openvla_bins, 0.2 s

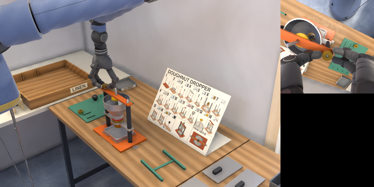R -175 -32 1730, 5 88 46, -85 -21 49, 28, tips 0 -26 159, 15 24 160, -15 25 160. Base. Camera 1036, -3 -88 -48

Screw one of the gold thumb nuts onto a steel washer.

129 127 128 124 64 95 47 128 128 128 128 128 128 128 128 128 128 128 128
